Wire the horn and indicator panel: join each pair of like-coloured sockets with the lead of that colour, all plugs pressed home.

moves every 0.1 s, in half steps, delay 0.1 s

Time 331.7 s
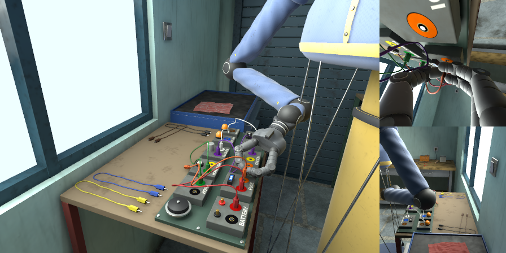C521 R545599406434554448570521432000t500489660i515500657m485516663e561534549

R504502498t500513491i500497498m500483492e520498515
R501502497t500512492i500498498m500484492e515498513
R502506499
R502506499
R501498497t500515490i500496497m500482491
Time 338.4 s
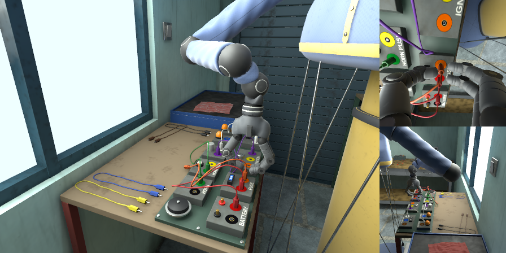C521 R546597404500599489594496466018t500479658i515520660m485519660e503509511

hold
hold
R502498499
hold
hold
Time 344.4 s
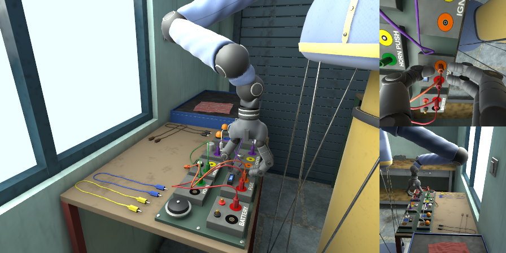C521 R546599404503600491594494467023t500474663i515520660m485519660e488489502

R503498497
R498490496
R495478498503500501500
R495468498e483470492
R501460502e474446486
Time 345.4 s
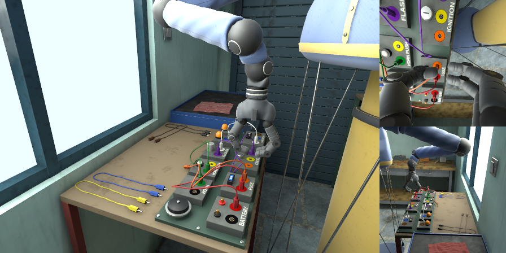C521 R552583410502600493594496467018t500478659i515520660m485519660e480474494

R528420522512496501500e482464451
R487442515512486503500e482438466
R449474513515472504500e474394477
R430490510520460504500e474366453
R425498510524452504500e476356425
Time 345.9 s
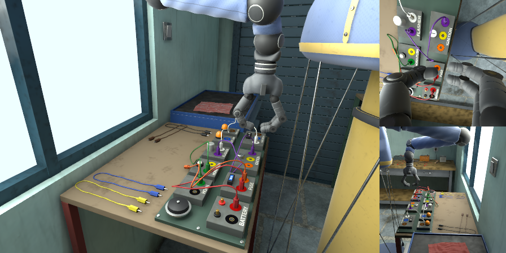C521 R550567418498600504598502482018t500479659i515520660m485519660e472449477

R425500510527448505500e485372410
R425502510527448505500e499390399
R425504510529448504500e506420404
R427506509529448506500e507460424
R427510509531450505500
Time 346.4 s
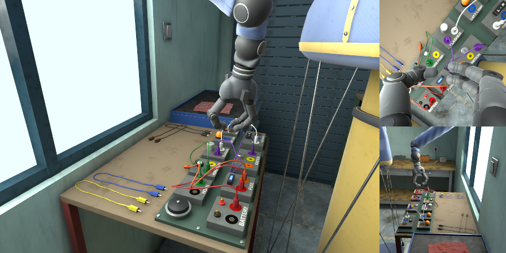C521 R529569421486596525594505533018t500479659i515520660m485519660e472423451

R430512510533452505500
R431516508535452504500
R433518507537452505500
R433526507538456507500
R432534505537460505500
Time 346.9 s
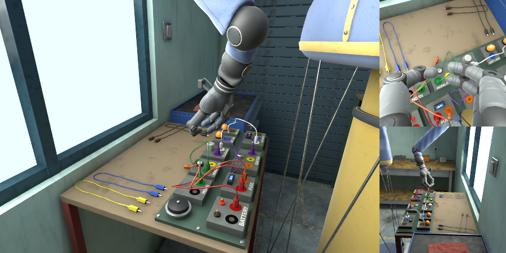C521 R508573425467584544570490571018t500479659i515520660m485519660e476426429

R441544505530468504500e527534415
R457550507520480504500e521534435
R477536502508490503500
R496518500
R503506501501500502500
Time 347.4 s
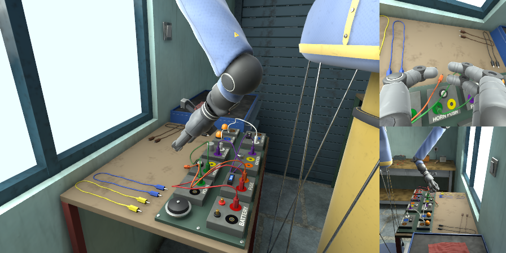C521 R495584426455573551554477581018t500479659i515520660m485519660e480434417

R504504500
hold
hold
hold
R504494498493500494500t500499500i500501500m500502501
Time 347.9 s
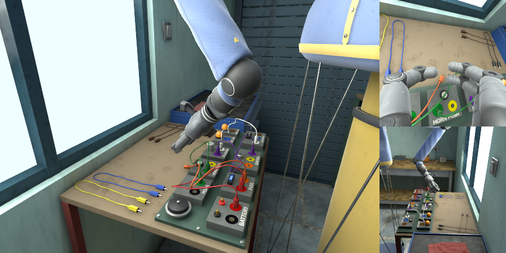C521 R495585427455573551554477581018t500479659i515520660m485519660e481435416

R504492500485498487500
R503500507479498483500m500502500e472450583
R502512510473498479500i500501500e471452608
R504520509469496477500
R504528509467494480500
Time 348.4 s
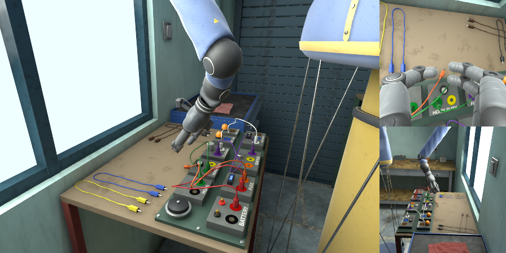C521 R496588428467588534549485586021t500478659i515521660m485521660e474426440

R501530511465494486500
R503540512465494487500e491510672
R505550511468492493500e501536665
R506562508470492503500e508570655
R507552506480494505500e514572617
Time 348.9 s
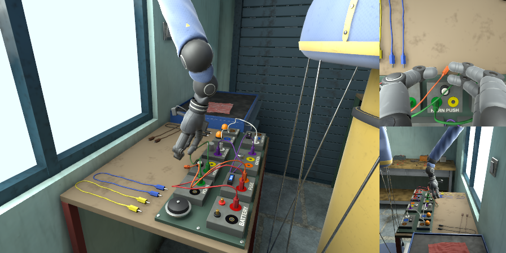C521 R496601430473596506543507590021t500478659i515521660m485521660e471434480

R503522503e510540568
R504508498e510530546
R505502496e509526544
Re508516532
hold
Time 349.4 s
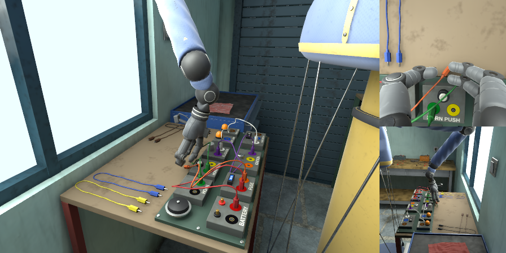C521 R496604431471596502542510590021t500478659i515521660m485521660e473441491

hold
hold
R500500504501502502500e504510518
R499504507501504502500e508522532
R499510503e510528531
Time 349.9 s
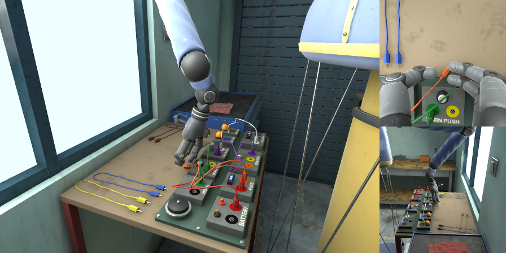C521 R496605432471596503543511590021t500478659i515521660m485521660e474444495

R498514496e510532522
R503516492e510536522
R506516493e511536524
R503510497e512530530
R504504498e511524528
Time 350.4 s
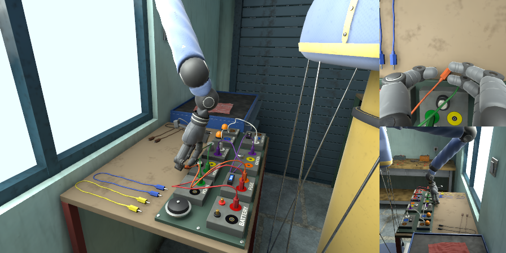C521 R496610431471596503543510590021t500478659i515521660m485521660e477453500

Re507512519
hold
hold
hold
Rt500506500i500495500m500495501
hold
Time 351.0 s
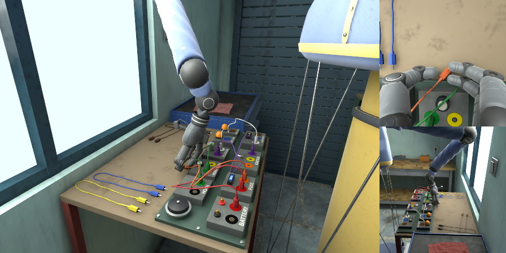C521 R496610431471596503543511590021t500478659i515521660m485521660e477454502

Ri500495500m500495500
Rt500503500i500495500m500494500
Rt500503500i500495500m500494500
Rt500503500i500495500m500494500
Rt500501499i500495499m500499499
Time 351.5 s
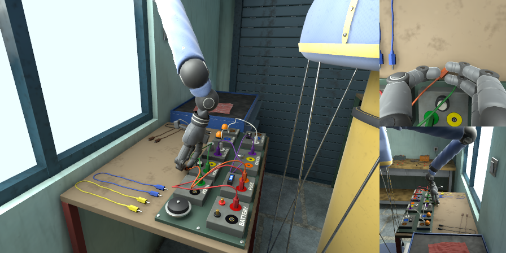C521 R496610431471596503543511590006t500485659i515513660m485514661e477454502

Rt500499499i500495500
Ri500495500
Ri500495500
Rt500499500i500495500
Rt500508496i500495497m500494497
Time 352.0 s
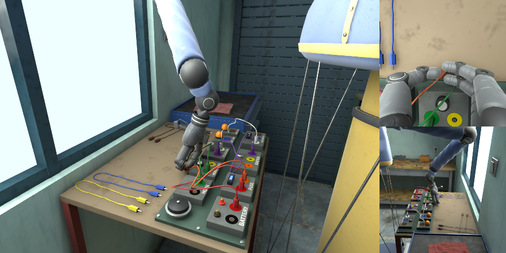C521 R496610431471596503543511590003t500484658i515506660m485513660e477454502

Rt500516491i500490493m500487493
Rt500518489i500489491m500485492
Rt500513493i500490494m500489495
Rt500510495i500490495
Rt500511494i500489494m500492497
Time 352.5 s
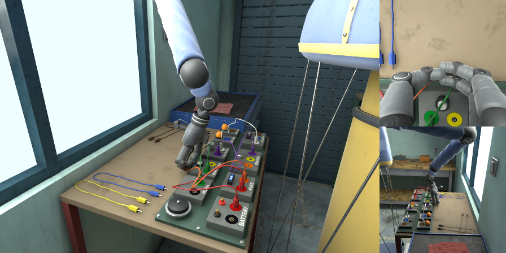C521 R496610431471596503543511590000t500494654i515502657m485504656e477455502

Rt500512493i500487493m500491496
hold
Rt500513492i500486493m500490495
hold
Rt500514491i500486491
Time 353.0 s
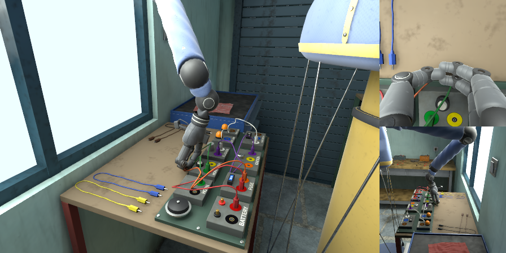C521 R496610431471596503543511590000t500494655i515501658m485503657e477455502

Ri500486491m500489494
Rt500515490
Ri500485490m500489493
Ri500486491
R501496497t500506495i500496495m500497497e508512518
